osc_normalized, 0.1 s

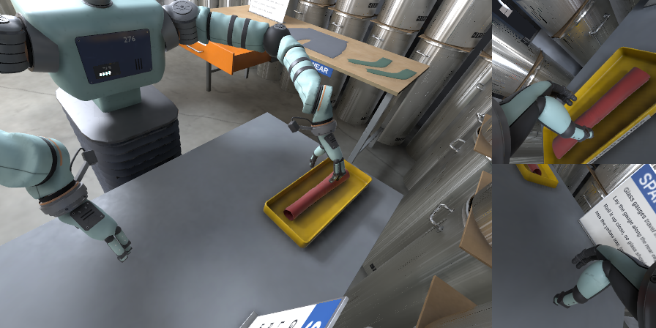R 519 -238 88, -10 -3 -99, 96 26 -10, 63, tips 13 1 104, 18 77 105, 3 77 105. L 686 279 93, 1 1 -100, -100 3 -1, 57, tips 13 -5 105, 18 -74 105, 4 -74 106. Base. Camera 826 -235 550, -45 55 -70, 69 71 12

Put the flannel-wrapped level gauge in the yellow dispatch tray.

[0.000, 0.000, 0.000, 0.000, 0.000, 0.000, -0.58, 0.000, 0.000, 0.000, 0.000, 0.000, 0.000, 0.000, 0.000, 0.000, -0.109, -0.008, 0.082, 0.000, 0.000, 0.000, -0.41, 0.000, 0.000, 0.000, 0.000, 0.000, 0.000, 0.000, 0.000, 0.000, 0.000, 0.000, 0.000]
